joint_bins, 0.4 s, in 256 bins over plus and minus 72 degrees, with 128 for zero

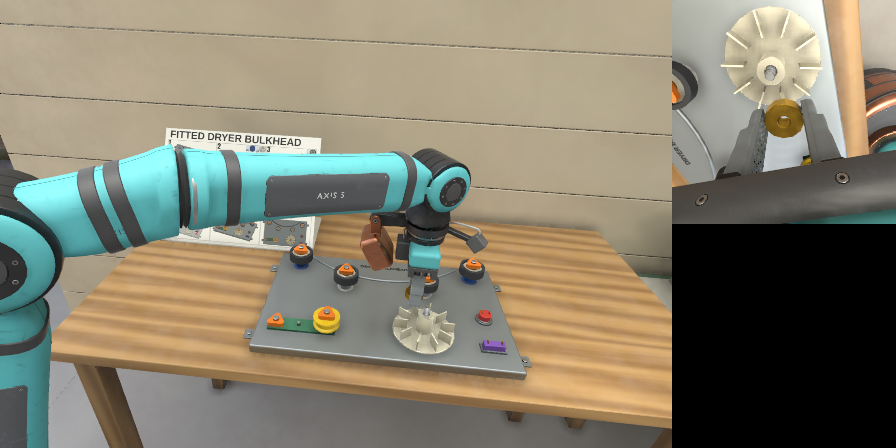R joints 39 10 86 0 83 -146, 610 -443 125, 0 0 -100, -96 -30 0, 32. Camera 29 -547 595, 78 36 -50, 44 -90 4

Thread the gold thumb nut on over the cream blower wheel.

129 131 126 129 127 123 51
